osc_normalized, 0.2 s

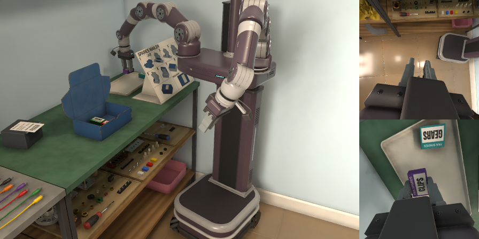R -1 -713 78, -10 -1 -99, -9 100 0, 39. L 531 270 212, 4 -49 -87, -100 0 -4, 25. Base. Camera 1357 844 731, -69 -58 -44, -64 77 0

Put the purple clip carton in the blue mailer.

[0.271, 0.195, 0.099, -0.006, -0.001, 0.269, 0.40, 0.003, 0.002, -0.002, 0.000, 0.000, 0.000, 0.48, 0.000, 0.000, 0.000]
